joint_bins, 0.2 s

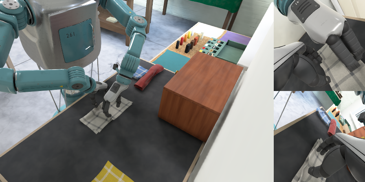R joints 75 51 -85 109 92 -49 -44, 436 -134 49, 11 0 -99, -3 100 0, 49, tips 15 14 124, 21 79 125, 4 79 125. L joints 80 -2 -87 60 90 -50 -34, 510 -135 48, 5 0 -100, -3 100 0, 50, tips 15 -14 124, 21 -79 126, 4 -79 125. Torso joints 276. Base. Camera 925 -550 687, -43 61 -67, 78 62 6

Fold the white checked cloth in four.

126 128 127 127 127 130 126 132 128 128 128 128 128 128 128 128 128 125 127 128 126 127 130 126 133 128 128 128 128 128 128 128 128 128 128 128 128 128
